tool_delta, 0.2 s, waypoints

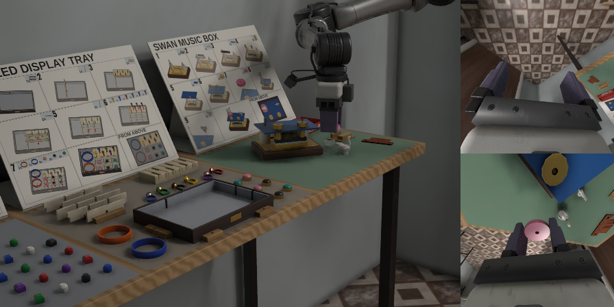R 219 392 1496, 0 100 0, 32 0 95, 41. L 698 247 1419, 0 100 0, -99 0 14, 94. Base. Camera 479, -1 29 96, 100 3 0

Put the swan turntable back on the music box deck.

R549508479500500500490 L500500500
